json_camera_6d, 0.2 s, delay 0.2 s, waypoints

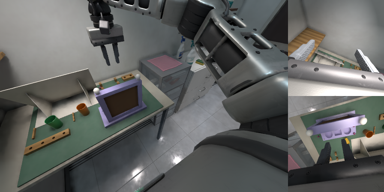R -133 -149 409, 0 70 72, -85 38 -37, 30. L -364 -363 33, -64 -13 76, 70 -51 50, 110. Base. Head -29 46. Camera 576, 0 -70 -72
{"right": {"position": [-0.133, -0.149, 0.409], "rotation": [0.530, 0.608, -0.591, -0.848, 0.379, -0.370], "gripper": 0.030}, "left": {"position": [-0.364, -0.363, 0.033], "rotation": [-0.326, -0.848, -0.419, 0.695, -0.515, 0.502], "gripper": 0.110}, "base": [0.000, 0.000, 0.000], "head": [-0.498, 0.798]}

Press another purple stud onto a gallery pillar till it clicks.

{"right": {"position": [-0.135, -0.149, 0.409], "rotation": [0.531, 0.603, -0.596, -0.848, 0.380, -0.371], "gripper": 0.030}, "left": {"position": [-0.365, -0.363, 0.034], "rotation": [-0.328, -0.847, -0.418, 0.693, -0.517, 0.503], "gripper": 0.110}, "base": [0.106, 0.008, 0.156], "head": [-0.490, 0.799]}
